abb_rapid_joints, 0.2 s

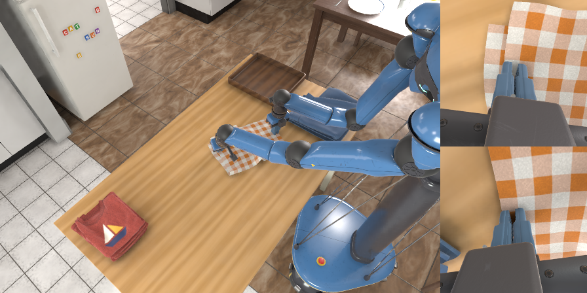R joints -2 6 99 0 -104 -133, 475 -203 15, 1 0 -100, 70 71 1, 6. L joints -17 46 33 14 -61 -38, 699 -21 19, 25 -29 -92, -77 -64 -1, 6. Torso joints 703. Base. Camera 396 805 1213, 20 -56 -80, -95 -31 -2
T_ROB_R: MoveAbsJ [-1.9,6.4,98.6,-0.2,-104.3,-133.5], vmax, fine, tool0;
T_ROB_R: g_MoveTo 6.4;
T_ROB_L: MoveAbsJ [-16.9,45.9,33.1,13.7,-60.5,-38.4], vmax, fine, tool0;
T_ROB_L: g_MoveTo 6.2;
Set_torso [703.3];
Set_base [0.0,0.0,0.0];

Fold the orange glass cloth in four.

T_ROB_R: MoveAbsJ [-1.6,5.2,99.2,0.0,-104.7,-132.2], vmax, fine, tool0;
T_ROB_R: g_MoveTo 8.2;
T_ROB_L: MoveAbsJ [-15.9,47.0,30.3,14.5,-59.4,-39.5], vmax, fine, tool0;
T_ROB_L: g_MoveTo 8.1;
